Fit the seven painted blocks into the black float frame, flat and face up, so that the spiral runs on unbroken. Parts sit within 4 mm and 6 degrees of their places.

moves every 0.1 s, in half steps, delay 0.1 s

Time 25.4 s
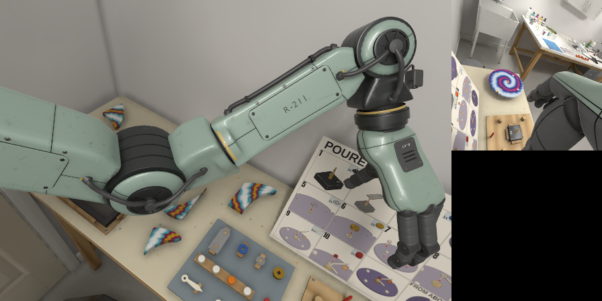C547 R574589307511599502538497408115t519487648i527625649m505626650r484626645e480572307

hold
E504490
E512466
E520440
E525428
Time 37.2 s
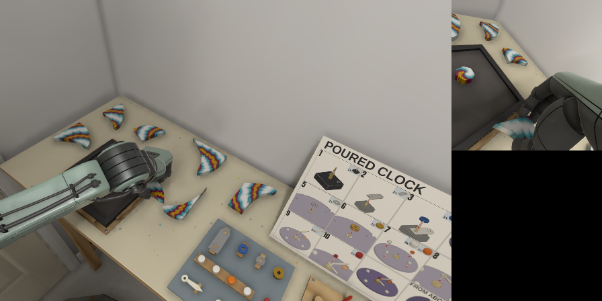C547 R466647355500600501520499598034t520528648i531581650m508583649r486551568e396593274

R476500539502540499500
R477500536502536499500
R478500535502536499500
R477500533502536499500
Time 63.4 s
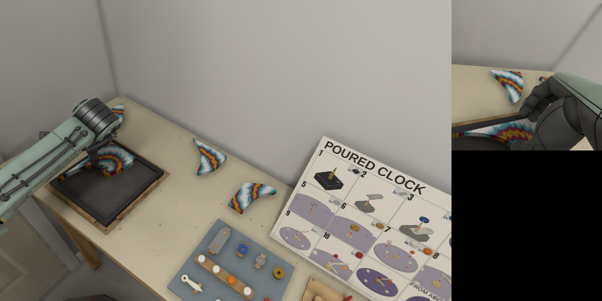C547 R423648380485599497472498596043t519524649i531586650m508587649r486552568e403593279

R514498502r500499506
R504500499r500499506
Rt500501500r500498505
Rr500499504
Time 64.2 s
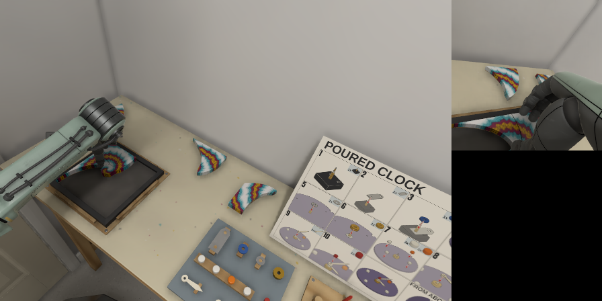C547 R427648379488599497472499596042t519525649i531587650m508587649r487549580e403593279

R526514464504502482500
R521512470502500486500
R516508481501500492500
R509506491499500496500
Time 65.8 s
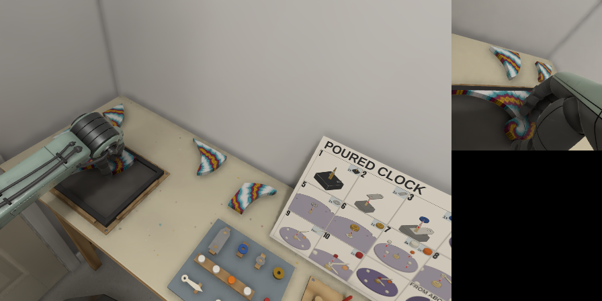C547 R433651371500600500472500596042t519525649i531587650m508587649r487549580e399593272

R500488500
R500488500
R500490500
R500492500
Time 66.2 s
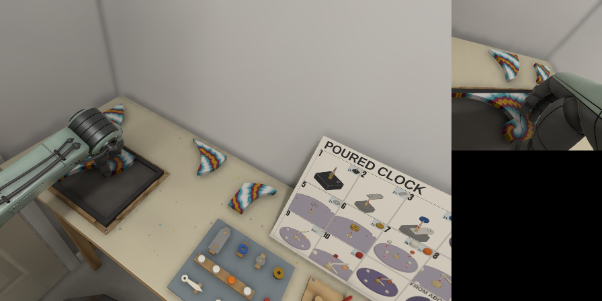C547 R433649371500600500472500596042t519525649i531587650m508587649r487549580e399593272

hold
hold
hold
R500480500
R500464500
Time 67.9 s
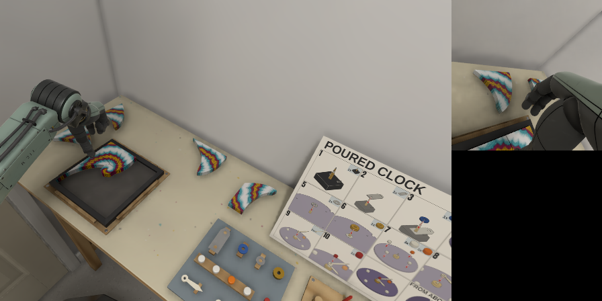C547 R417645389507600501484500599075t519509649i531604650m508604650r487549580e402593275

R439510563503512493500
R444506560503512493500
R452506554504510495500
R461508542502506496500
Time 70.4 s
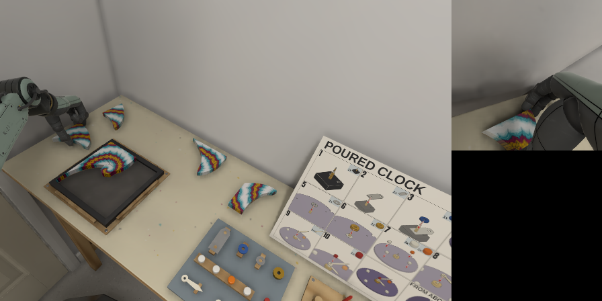C547 R394659410516599502497499600071t519509649i531599650m508600650r487549578e402592294

R502472499500498500500t500510499i500495499m500494499r500500497
R505460489500490500500m500493499r500500497
R507454478500482500500r500500497
R511462467500472500500i499497500r500501497
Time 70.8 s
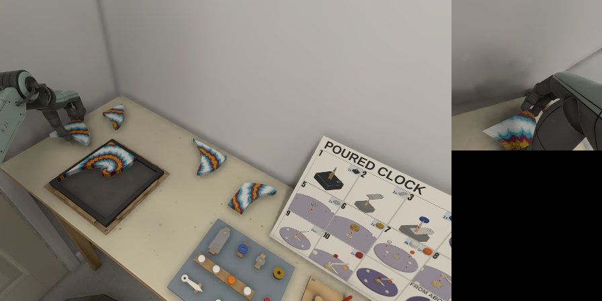C547 R394652408515599503492498600069t520510649i531597650m508600650r487549574e402592292

R514474458500464500500
R517488451500460500500r500501497
R520496449498456501500
R520498449498454501500r500501497
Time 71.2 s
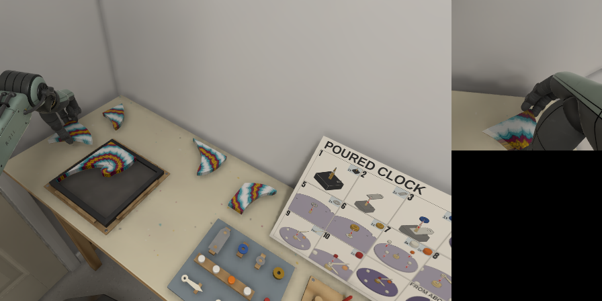C547 R397647399514599508464498593069t520510649i531597650m508600650r487550570e404593283

R519498447500454500500
R519500444499452498500
R523502442497450500500
R523502439497448500500
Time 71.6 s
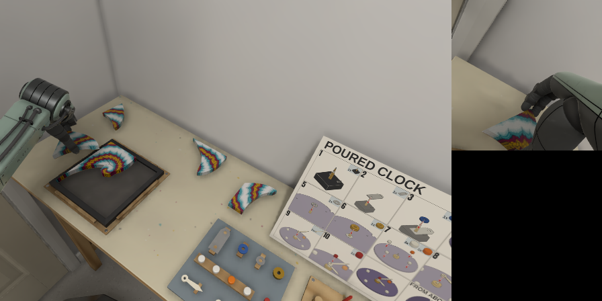C547 R402646387511599513433498574069t520510649i531597650m508600650r487551568e403593277

R523502439497446500500
R524502441497448500500
R522502445497450500500
R520502449497454500500
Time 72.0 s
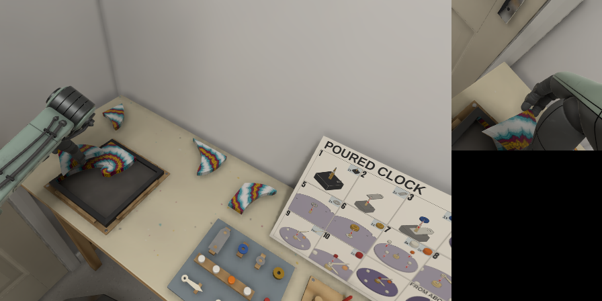C547 R406647374505599516409498542069t520510649i531597650m508600650r487551568e402593276

R517502456497460500500
R515504460496466501500
R514506465496470501500
R513508471496474498500
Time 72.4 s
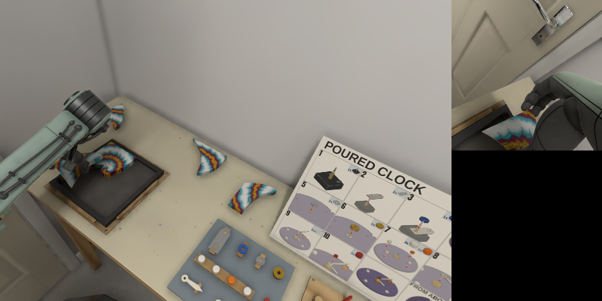C547 R410647364500599517401497513069t520510649i531597650m508600650r487551568e403593278

R510510476498478497500
R506512481497484500500
R503514488497490500500
R503514493499494498500
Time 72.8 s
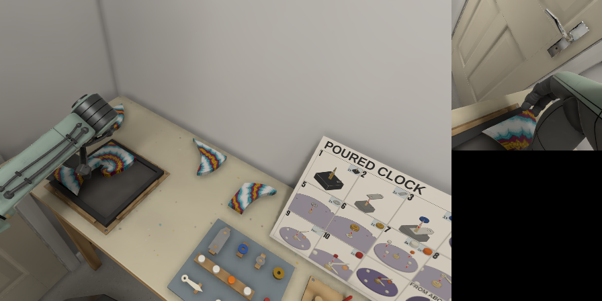C547 R411649359498599516400498498069t520510649i531597650m508600650r487551568e404593280

hold
R500502500
hold
hold
R501500502500498500500
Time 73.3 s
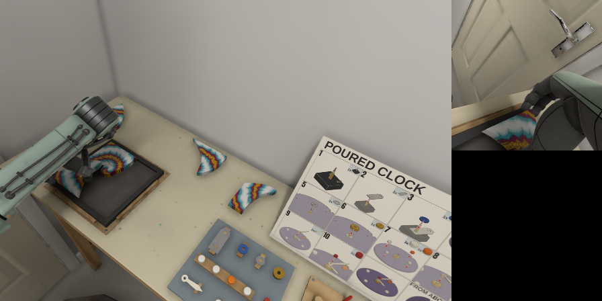C547 R412651359498599515400499496069t520510649i531597650m508600650r487551568e404593280

R501504502500496500500t499508500r500501499
R500508500
R500510500t499507500i499498500m501494499
R501510502500502500500
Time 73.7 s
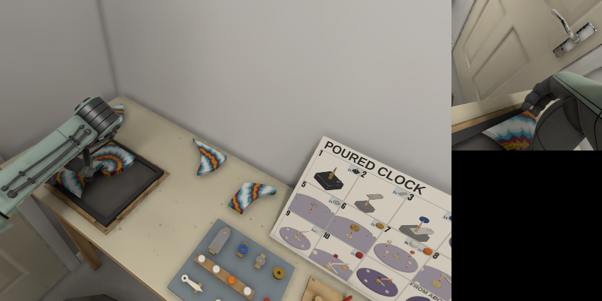C547 R412652359498599515400499494069t519510649i531597650m508599650r486552567e404593281

R501506504
R501502504500502500500
R501502502
R501504502t500507500r500500501
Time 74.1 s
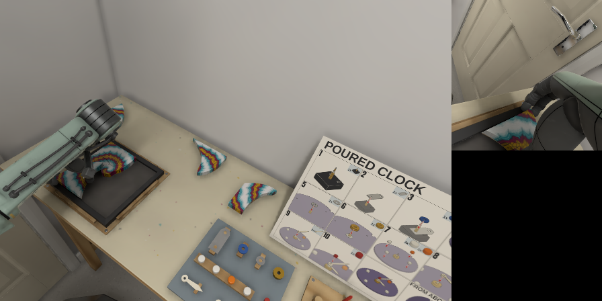C547 R412654359498599515400499496069t519510649i531597650m508599650r486552567e404593281

R500504500
R500502500
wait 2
R499500498500502500500
R499500498500504500500
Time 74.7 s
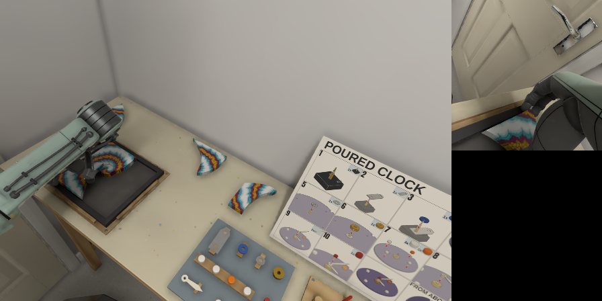C547 R412654360498599515400498496069t519509649i531597650m508599650r486552568e404593281

hold
Rt501505500i499499500m500496499
Rt500502500m500499500
Rt500499500i500501500m500501500
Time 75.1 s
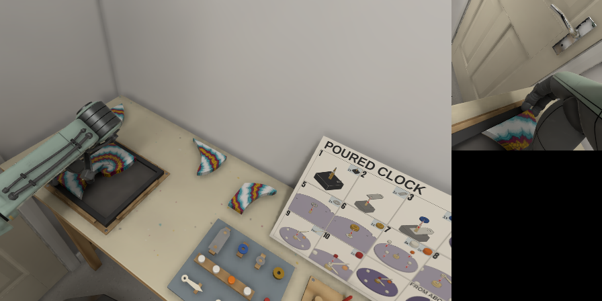C547 R412654359498599515400498497069t519509649i531597650m508599650r486552568e404593280

hold
Rt500499500i500502500m500501500
Rt500499500m500501500
Rt500497500i500504500m500503500
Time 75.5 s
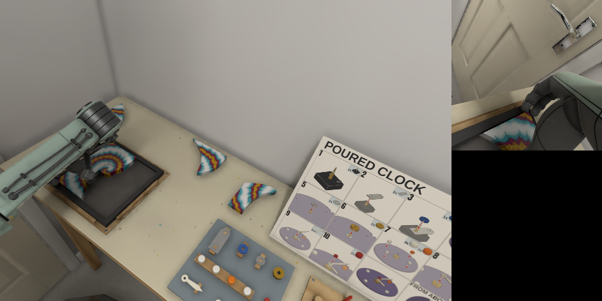C547 R412654359498599515400498497072t519508649i531598650m508601650r486552568e404593280

Rt500496500i500507500m500505500r500499503
Rt500498500i500507500r500499506
Rt500501500r500499506
Rm500501500r500499506
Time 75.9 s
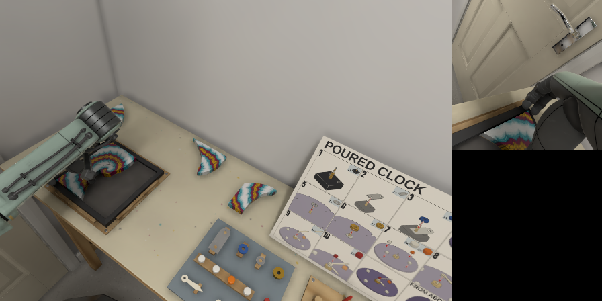C547 R412654359498599515400498497081t519505649i531605650m508605650r487551571e404593280

Rr500498505
Rr500498504
Rr500499503
hold
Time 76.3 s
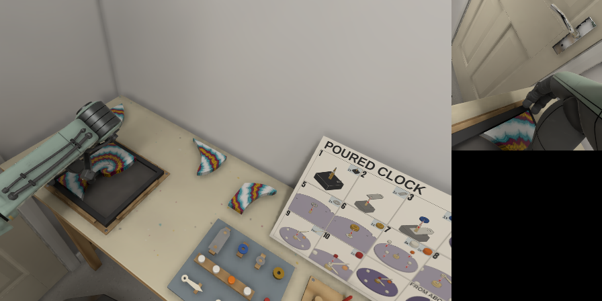C547 R412654359498599515400499497081t519506649i531606650m508606650r487549578e404593280

R500498500
R500482503
R500464510
R503466542
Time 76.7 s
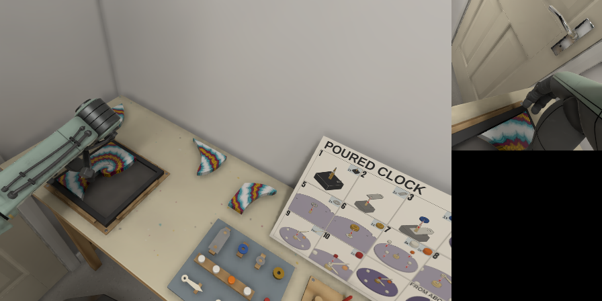C547 R412651360498599515400498498081t519506649i531606650m508606650r487548580e404593280

R505476573
R507484593500502500500
R509486602
R508482600
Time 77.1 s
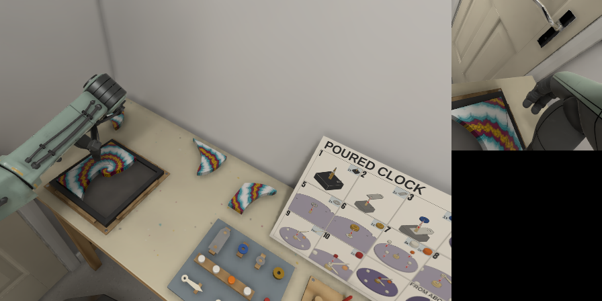C547 R413646376499599515400499498081t519506649i531606650m508606650r487548580e409592292

R508474597501502502500
R508468597
R508464597502502499500
R507464596502502499500
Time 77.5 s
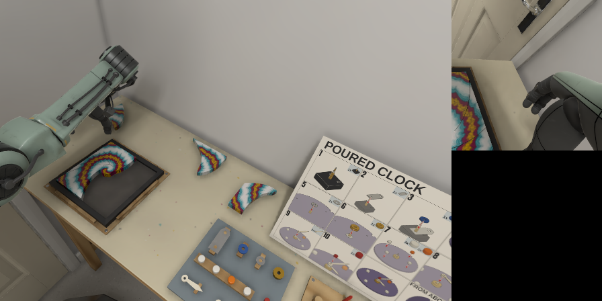C547 R415640399498599515400498499081t519506649i531606650m508606650r487548580e416587313

R507466596
R507468593503502500500
R507472589
R506480577500502500500
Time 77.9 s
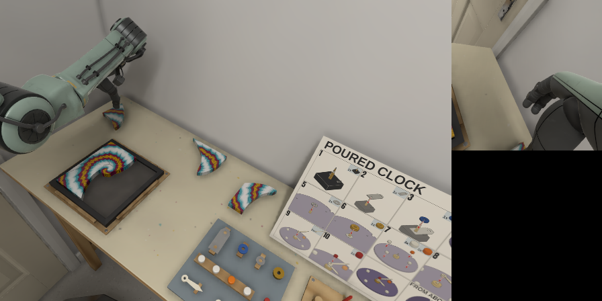C547 R416633420498599515400498500081t519506649i531606650m508606650r487548580e421577332

R505486565
R504494551
R502496538
R501498519
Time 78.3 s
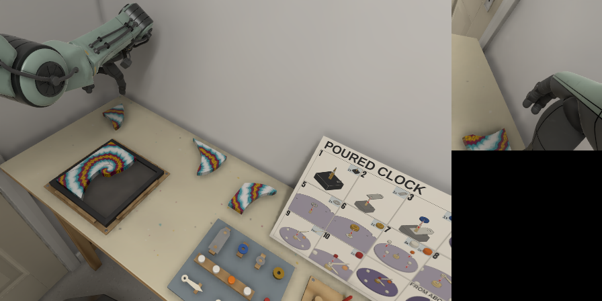C547 R417631433498599514400498501081t519506649i531606650m508606650r487548580e424565347

hold
hold
hold
R500510500e499512496
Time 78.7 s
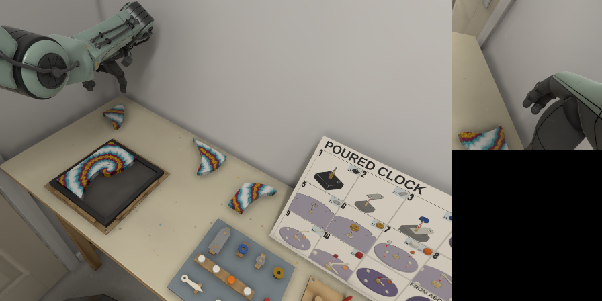C547 R417631435498599515400498501081t519506649i531606650m508606650r487548580e425562350

R501526502e500528497
R500540500e500542497
R500548500e499546498
R500554500e500544500
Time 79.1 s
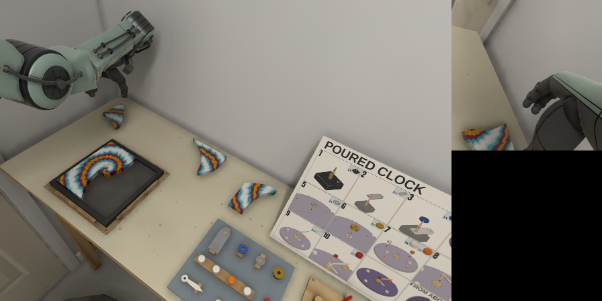C547 R417638435499599515400498501081t519506649i531606650m508606650r487548580e425568350

R500550500e500544500
R500544500e499544498
R500534500e499546496
R500520500e499536496
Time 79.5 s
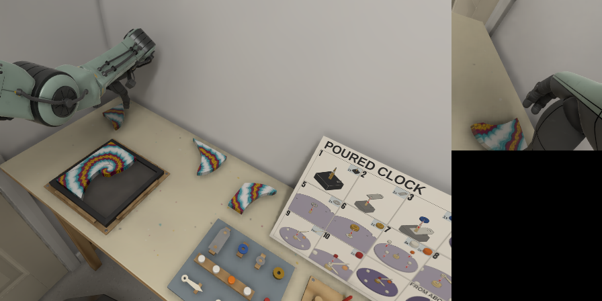C547 R417648435499599515400498501081t519506649i531606650m508606650r487548580e425578350

Re500512497
hold
hold
R500500500
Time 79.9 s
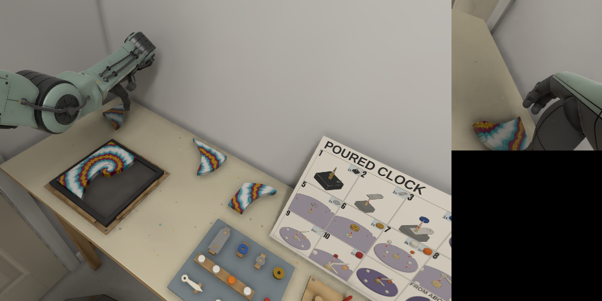C547 R417650435499599515400498501081t519506649i531606650m508606650r487548580e425582350

hold
R501508502502502499500
R501520502
R501528502
R501532502
